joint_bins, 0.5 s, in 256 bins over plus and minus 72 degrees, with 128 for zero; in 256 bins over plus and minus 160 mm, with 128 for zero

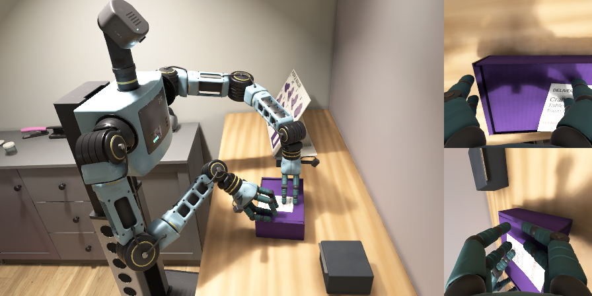R joints 11 21 -51 122 -18 -83 -126, 460 -66 941, 75 0 -66, -66 0 -75, 15, tips 18 -18 131, 19 13 129, -19 16 131, -19 -18 131. L joints 80 23 -98 76 -94 74 -37, 518 87 915, -1 -5 -100, 0 -100 5, 112, tips 17 86 119, 19 -74 125, -19 -74 125, -19 84 120. Torso joints 771. Base. Camera 526 -848 1643, -21 84 -51, 98 19 -9

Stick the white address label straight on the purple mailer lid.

128 128 128 129 128 127 128 135 128 128 128 128 132 128 128 129 128 128 128 128 132 131 130 134 130 132 130 255 129 130 127 128 125 126 128 125 126 128 130 126 128 128 128 128
